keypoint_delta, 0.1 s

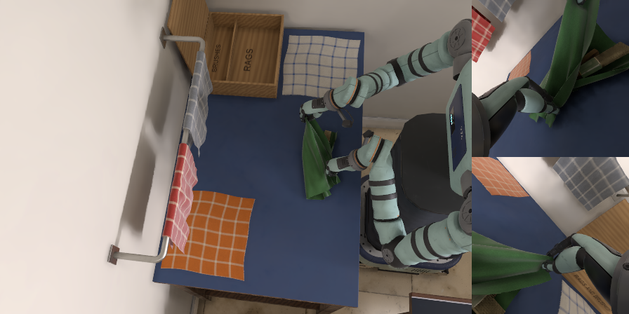R 115 1265 646, -14 99 2, -98 -14 12, 0, tips 13 37 104, 17 48 106, 3 36 104. L 195 1338 491, -2 100 1, 100 2 10, 0, tips 12 -34 106, 17 -43 106, 4 -40 106. Base. Camera 1364, -8 92 38, 100 9 0

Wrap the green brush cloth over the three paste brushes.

R500500500500500500500500500t502516493i500488496m500497498 L498486498499501498490500499t502477491i499515494m500507496 B500500500
